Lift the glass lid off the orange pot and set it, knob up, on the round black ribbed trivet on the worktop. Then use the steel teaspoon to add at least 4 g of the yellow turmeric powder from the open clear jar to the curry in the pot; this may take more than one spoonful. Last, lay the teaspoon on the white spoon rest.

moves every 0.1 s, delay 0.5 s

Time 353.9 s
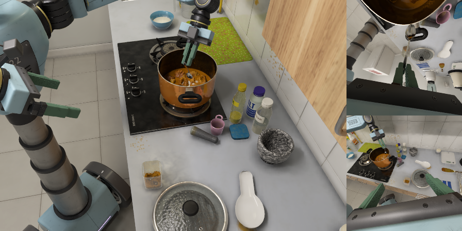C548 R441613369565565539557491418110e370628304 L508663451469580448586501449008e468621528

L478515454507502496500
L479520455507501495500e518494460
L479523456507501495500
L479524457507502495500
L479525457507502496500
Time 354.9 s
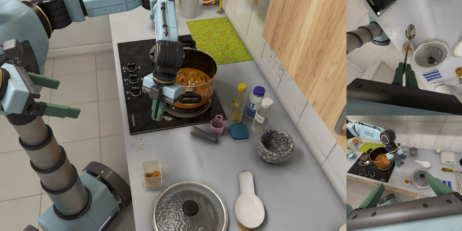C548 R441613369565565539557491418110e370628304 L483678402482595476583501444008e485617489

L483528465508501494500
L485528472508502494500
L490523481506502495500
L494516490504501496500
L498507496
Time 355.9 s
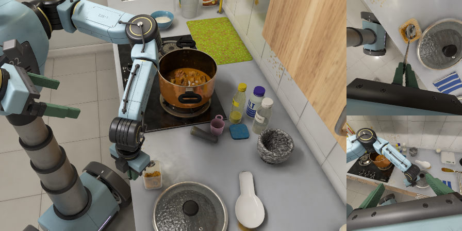C548 R441613369565565539557491418110e370628304 L466703371498600499580501440008e478625441

L503496504488501508500
L502496505486501510500
L502495504484501511500
L503495504484500511500
L504497506485500511500
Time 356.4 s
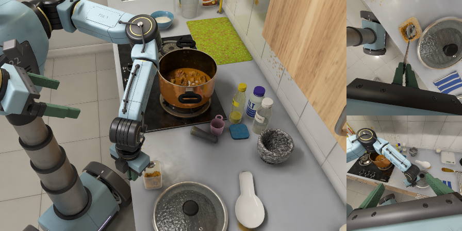C548 R441613368566565539557491418110e370628304 L466702371495600493580500440008e480625445

L505499507485501511500
L506502508485500511500e500518533
L506503509485500511500
L506504509485500511500
L506506509485500511500
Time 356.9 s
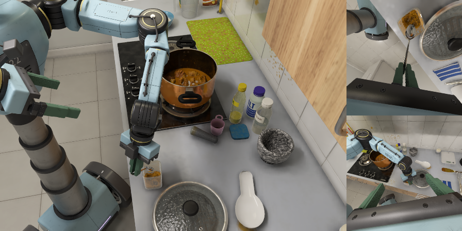C548 R441613369565565539557491418110e370628304 L468700373475591467579500439008e485632464

L507511509485500511500
L507517509485500510500
L505520507488500508500
L502520504493500505500
L500516500500500500500
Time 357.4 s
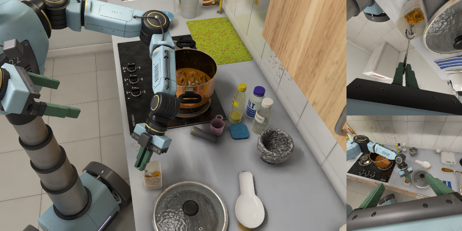C548 R441613369566565539557491418110e370628304 L472701377458572445579499439008e484644480

L498513498506500495500
L498509497512500491500e509482489
L498508497515500489500e511476485
L500508499515500489500e510476483
L501509502515500489500
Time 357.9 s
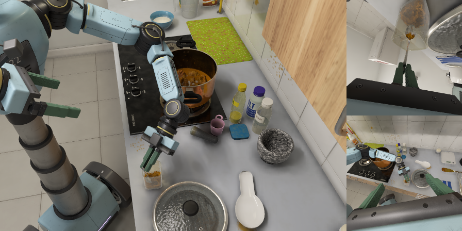C548 R441613369565565539557491418110e370628304 L474711380450556434579499439008e479656484

L503509504513500490500
L503506503510500492500
L500502500509500494500
L496498495509500494500
L493495491511501492500
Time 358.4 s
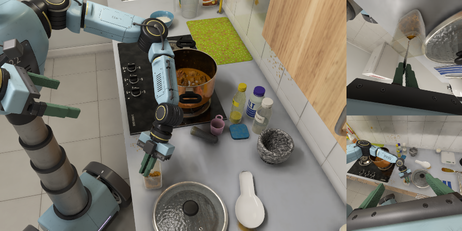C548 R441613369566565539557491418110e370628304 L474716380463579451579499439008e483646476

L492493490513501491500
L492494489514500490500e498479464
L493496490514500490500
L494498491514500489500
L494500492514500489500
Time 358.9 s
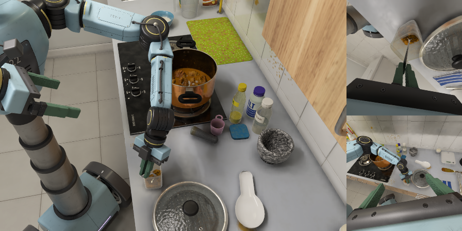C548 R441613369565565539557491418110e370628304 L473716379475591466579499438008e484639467

L494500491514500490500
L494500492515500490500
L495495493514500489500
L495490494513500490500
L496487495512500492500
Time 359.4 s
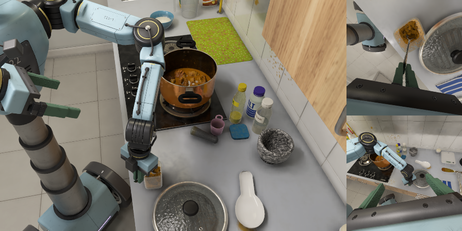C548 R441613369565565539557491418110e370628304 L469715374494599491578499438008e480631447

L498488497509500493500e486491478
L499492498505500496500
hold
hold
hold
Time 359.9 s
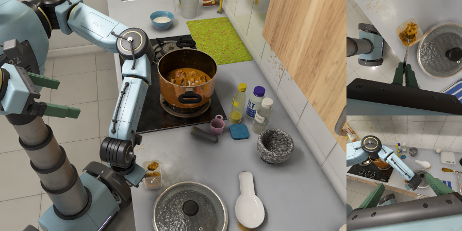C548 R441613369565565539557491418110e370628304 L466712370512598516578500438008e471628429

hold
hold
L503497506
L507493513
L512487523501499499500
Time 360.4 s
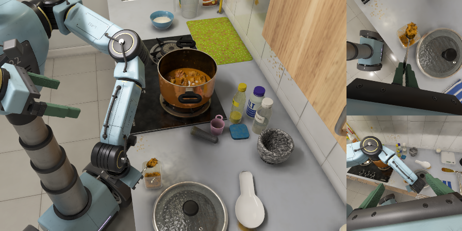C548 R441613369565565539557491418110e370628304 L466710370516597520579500438008e469626426

L515482532502498499500
L518478540502498499500e519478534
L520476543502497499500e518476539
L521475545502497499500e515476539
L521475545503498499500
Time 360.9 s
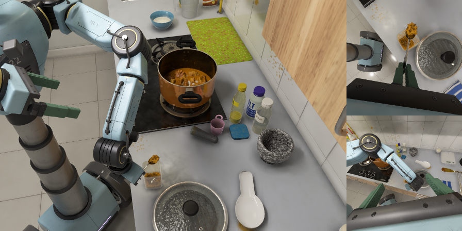C548 R441613369565565539557491418110e370628304 L468707375516597520579500438008e472623431

L521475545502498500500
L521477545501497500500
L522479546500497500500
L522483546499497501500e502488552
L522486546496497503500e498491556
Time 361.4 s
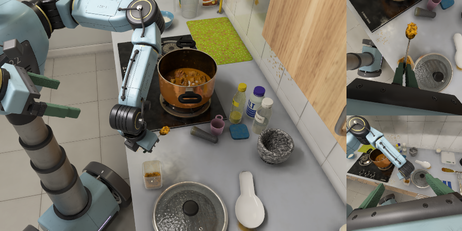C548 R441613369566565539557491418110e370628304 L480694398518596524581499442008e482611452

L522489546494498504500
L523490547494498504500
L523490546494497503500
L522490545493497504500
L520490542491497505500e481509551
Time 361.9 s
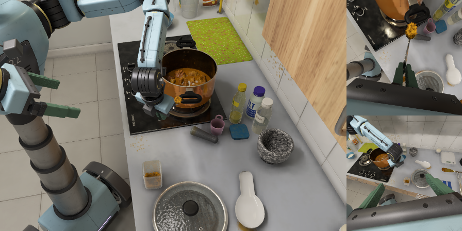C548 R441613369566565539557491418110e370628304 L492684422514596522584500446008e485605480

L518490538489498506500e480509544
L516490533487498506500e480511538
L514490528485498507500e480511533
L513489526484499508500
L512490525484499508500
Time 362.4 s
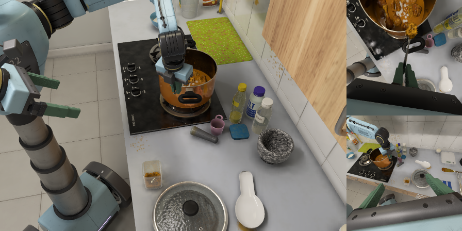C548 R441613369565565539557491418110e370628304 L504679445506600508587499450008e478609510

L512490523484499508500
L510492521484499509500
L509494518484499509500
L508496516483500508500
L507497515483500508500
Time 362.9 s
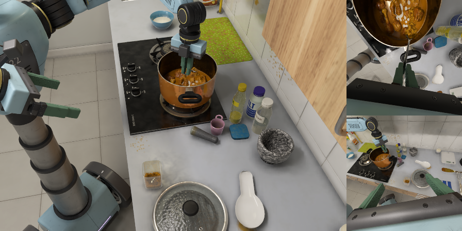C548 R441613369565565539557491418110e370628304 L513673460492598481588498453008e468615528

L507497515483500508500
L507496515483500508500
L507496515484500508500
L508496514484500508500
L507496513485500508500
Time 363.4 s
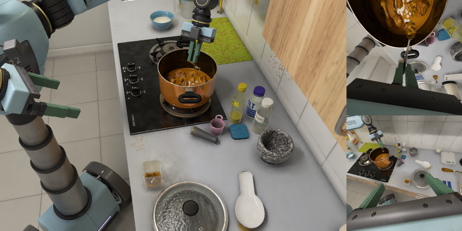C548 R441613369566565539557491418110e370628304 L518669470476585452589498454008e465618532

L506496512486500507500
L504497509490500505500
L502498506493500503500
L501499503
L500500501
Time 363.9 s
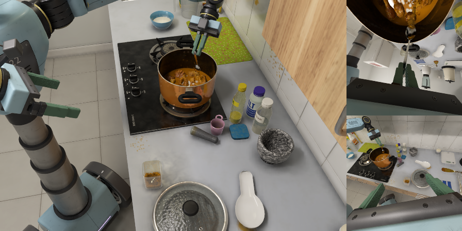C548 R441613369566565539557491418110e370628304 L523667478465562430589498454008e469621528

L498500497502500499500e496501504
L496499493505501498500e493499509
L494497489508502496500
L492496484511503494500
L490495480514503492500
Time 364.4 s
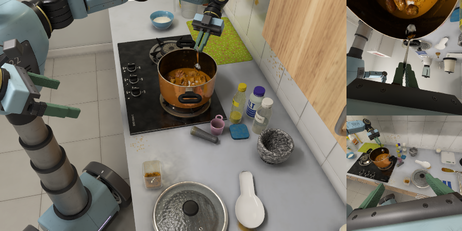C548 R441613369565565539557491418110e370628304 L524666481462552423589498454008e472623524

L488494478515504491500
L487495477515505491500
L487497475514506491500
L487501473513508491500
L486505470512510491500
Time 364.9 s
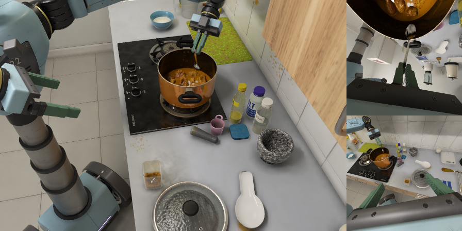C548 R441613369565565539557491418110e370628304 L520665474464567435587498451008e468621529

L485507469510512491500
L484509468509513491500
L484510468509513491500
L485509467510513491500e516489477
L486509467509514492500
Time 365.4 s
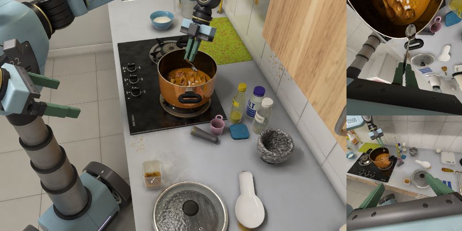C548 R441613369565565539557491418110e370628304 L512665460472586458579497439008e468618529

L488510466508514492500
L493513466507515492500
L499514465505516493500
L503516463503517495500
L506517462502518495500e514498459
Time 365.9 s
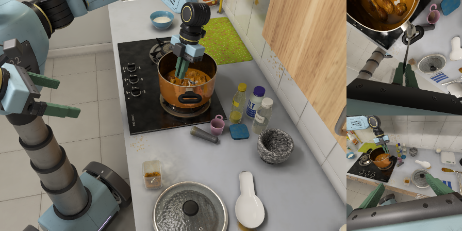C548 R441613369566565539557491418110e370628304 L503669443480596480561496421008e475614518

L507516464501517496500
L506514468501515496500
L504511477501511497500
L503507486500506498500
L502503494500503499500
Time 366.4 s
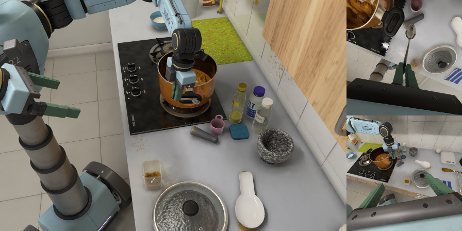C548 R441613369565565539557491418110e370628304 L502678424488599494534498406008e483612497

L500500498
hold
hold
hold
R500504500e501505501 L500504501e500503500
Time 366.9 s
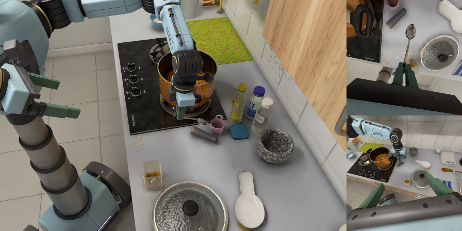C548 R441613369566565539557491418110e370628304 L504683413492600497517498401008e486614485

R500510500e501511501 L500510500e499508501
R500517500e501517500 L500517500e500516500
R500522500e500522500 L500522500e500522500
R500527500e499525500 L500526500e500525500
R500528500e498526500 L500528500e500525500
R500523500e499522500 L500522500e500521500
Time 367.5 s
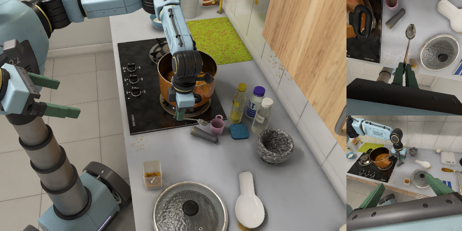C548 R441615369565565539557491418110e370630304 L503684413492600497517498401008e486615485

R500519500e500519500 L500519500e500519500
R500519500e500519500 L500519500e500520501
R500518500e500518500 L500519500e500519500
R500518500e500518500 L501518500e500518500
R500518500e500518500 L500518500e500518500
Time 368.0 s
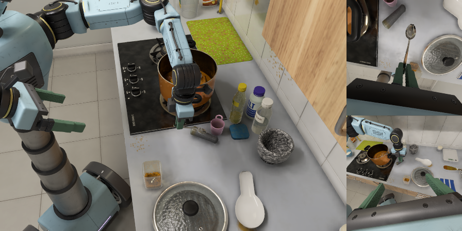C548 R441628369565565539557491418110e369643304 L503697413492600497517498401008e486627485

R500516500e501517500 L500516500e500517501
R500517500e500517500 L500517500e499516500
R500519500e501519500 L500519500e500519501
R500517500e501518500 L500517500e500519501
R500510500e502513501 L500510500e499514501
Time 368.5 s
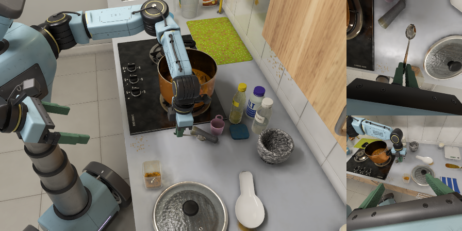C548 R441638369565565539557491418110e369653304 L504707413492600497517498401008e486638485

R500504500 L500504500
hold
hold
hold
hold
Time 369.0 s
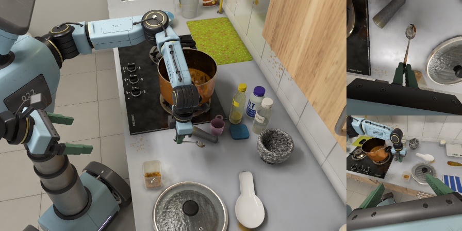C548 R441647369566565539557491418110e370662304 L504716413492600497517498401008e486647485

L508502499499499496500
L518504496499498492500
L529505494498497487500
L536505492497497484500
L539503492496497482500
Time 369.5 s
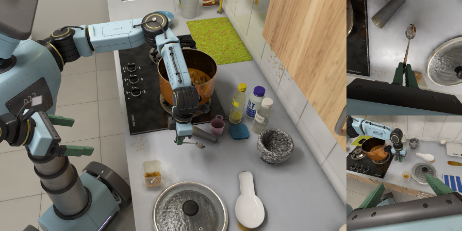C548 R441647369566565539557491418110e370662304 L504716413492600497517498401008e486647485

L539501491496498482500e500498495
L539499491496499482500e500497494
L539496490496500482500
L537494490496501482500
L536492489496502482500
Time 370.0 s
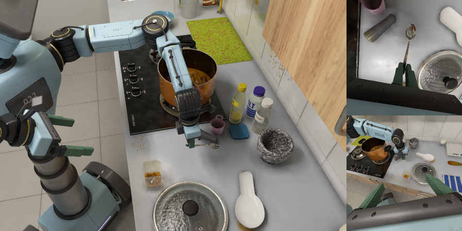C548 R441647369565565539557491418110e370662304 L519718409515598492520489403008e486648483

L534490489496503482500
L533488488496504482500
L530487487496505482500
L528486485496506483500
L526485484496507483500e500501493
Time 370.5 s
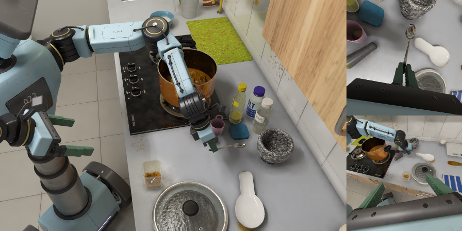C548 R441647369565565539557491418110e370662304 L539716403546587483514475404008e486648479

L523484484497508484500
L519483483498509484500
L516484482498510485500
L513485481499511485500
L511486480499512486500
